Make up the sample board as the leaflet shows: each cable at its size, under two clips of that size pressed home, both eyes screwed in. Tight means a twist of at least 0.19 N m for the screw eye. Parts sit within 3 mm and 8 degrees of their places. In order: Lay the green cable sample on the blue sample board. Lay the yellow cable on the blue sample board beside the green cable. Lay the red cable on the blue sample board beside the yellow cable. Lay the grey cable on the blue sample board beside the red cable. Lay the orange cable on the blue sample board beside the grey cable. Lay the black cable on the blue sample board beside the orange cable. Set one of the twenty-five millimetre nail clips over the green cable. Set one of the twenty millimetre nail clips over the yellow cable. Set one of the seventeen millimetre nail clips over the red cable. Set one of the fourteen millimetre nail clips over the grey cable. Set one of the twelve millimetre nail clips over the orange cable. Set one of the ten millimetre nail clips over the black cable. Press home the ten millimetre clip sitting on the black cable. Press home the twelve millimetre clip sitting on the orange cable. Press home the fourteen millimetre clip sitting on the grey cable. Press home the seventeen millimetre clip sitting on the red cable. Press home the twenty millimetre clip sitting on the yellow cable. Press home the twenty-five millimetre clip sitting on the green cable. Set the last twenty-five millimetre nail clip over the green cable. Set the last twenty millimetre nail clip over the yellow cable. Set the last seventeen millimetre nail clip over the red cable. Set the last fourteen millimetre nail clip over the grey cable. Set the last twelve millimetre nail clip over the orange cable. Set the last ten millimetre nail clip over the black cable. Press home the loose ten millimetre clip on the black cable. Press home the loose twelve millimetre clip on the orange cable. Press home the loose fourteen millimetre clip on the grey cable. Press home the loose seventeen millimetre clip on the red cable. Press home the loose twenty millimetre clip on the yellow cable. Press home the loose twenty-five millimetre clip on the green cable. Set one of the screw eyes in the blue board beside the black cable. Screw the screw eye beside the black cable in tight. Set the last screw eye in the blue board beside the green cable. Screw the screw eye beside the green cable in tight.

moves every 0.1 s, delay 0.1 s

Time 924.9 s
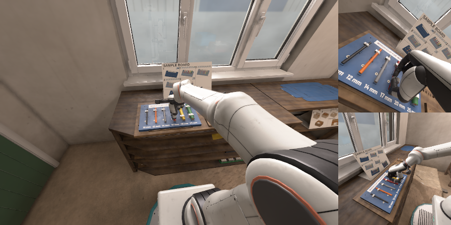C542 R505630389500600502488498599000t525551654i526581656m509564589r486560580l469560572e538535259 E493542

R500506499
R500503499
R500503500
R501503500
R501503499
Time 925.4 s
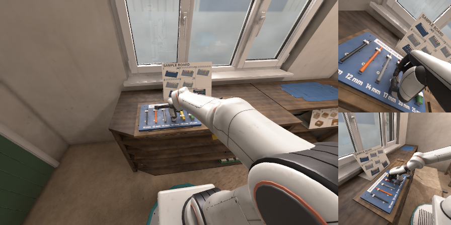C542 R504633389500600506489494599000t525551654i526581656m509564589r486560580l469560572e538535259 E493542

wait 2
R500500500
hold
Rt501504499i501495498
Rt500501499i500498499
Rt500499500i500501500
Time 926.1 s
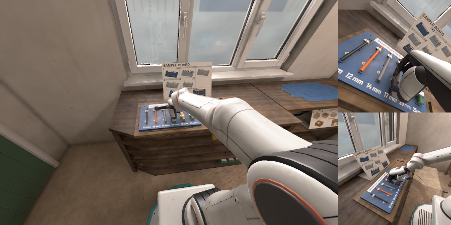C542 R504634389500600506489494599000t525551654i526581657m509564589r486560580l469560572e538535259 E493542

Rt500499500
Rt500498500i500502500
Rt500498500i500502500
Rt500496500i499504500
Rt500498500m500499503r500499502l500499502
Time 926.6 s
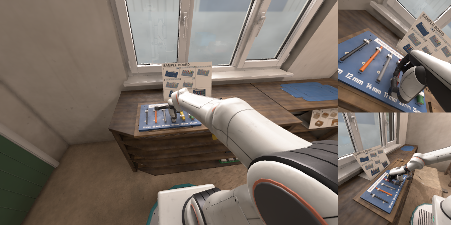C542 R504634389500600506489494599004t525548654i526584657m509564589r486560580l469560572e538535259 E493542

Rm500499508r501496504l500500504
Rm500498512r500498508l500498505
R501498500m500498510r500499506l501497508
R501492500m500500508r500500504
R503485499m500500503r500500503l501500504
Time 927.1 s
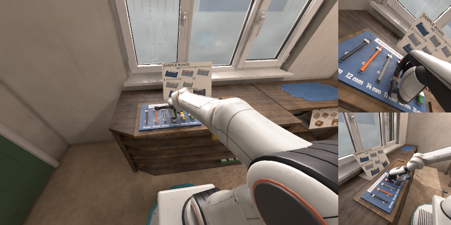C542 R505634389500600506489494599006t525546654i525587657m509561601r486558587l469556580e538535259 E493542

R513483498m500500503r500500503l501500502
R526485496499500500500m499500502r500500503l501500502
R539491495r500500503
R546496494498499500500r500500503l500499502
R550499493m500501501r500500503
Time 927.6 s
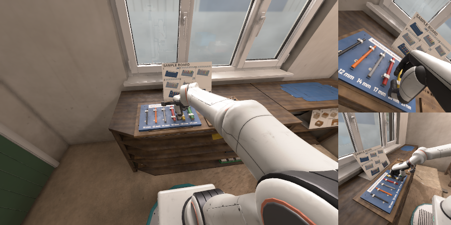C542 R518627387500600505489495599006t525546654i525587657m509561604r486557592l470556584e537536253 E493542

R550500493
R550500493498500499500
R550501493497499499500
R550501494
R549500494
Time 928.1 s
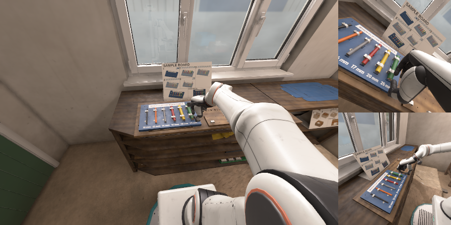C542 R545627384499600502487498599007t525546654i525587657m509562605r486557594l469555585e532536254 E493542

R549500493498499499500
R545502493
R533506496
R518511497
R507508499
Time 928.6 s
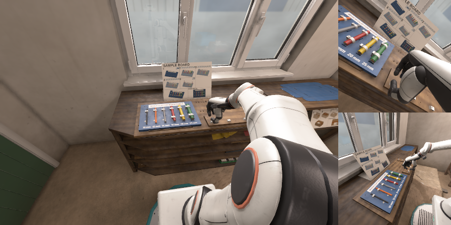C542 R567628381499600501486499599007t525546654i525587657m509562605r486557594l469555585e532535261 E493542

R502502500499500499500
hold
hold
hold
hold
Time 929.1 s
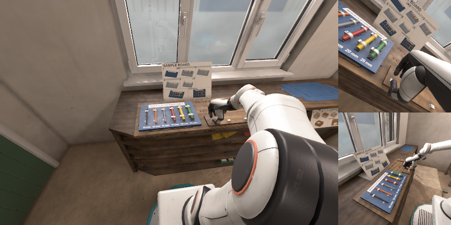C542 R569630381500600500486500599007t525546654i525587657m509562605r486557594l469555585e533535262 E493542

R499500499
hold
hold
hold
R500506500
R500513500
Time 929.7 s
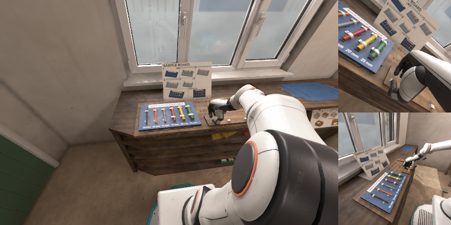C542 R568630381500600500486500599007t525546654i525587657m509562605r486557594l469555585e533535262 E493542

R500516499
R500514499
R500507499
hold
hold
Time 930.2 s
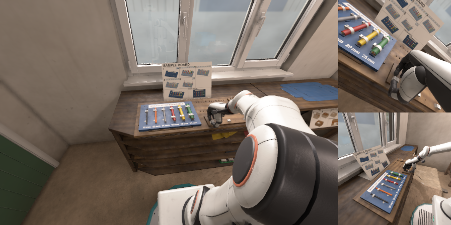C542 R568636381500600500486500599007t525546654i525587657m509562605r486557594l469555585e534535264 E493542

R500500500
Rt500502501i500497500
Rt500505501i501494500
hold
Rt500504500i501494500
Rt500499499i500499499
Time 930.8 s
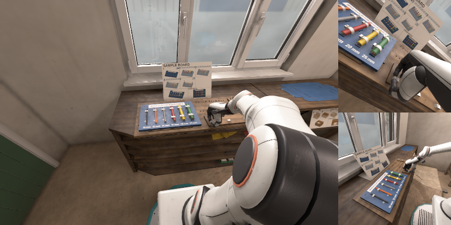C542 R568637381500600500486500599000t525550655i526582658m509562605r486557594l469555585e534535264 E493542

Rt500501498i500497498m500500499r500500499l501500499
Rt500504497i500495497m500500496r500500496l501501496
Rt501506497i501494497m500500495
Rm500500495r500500496l501501496
Rt501506498i501494498m500500495r500500496l501501496
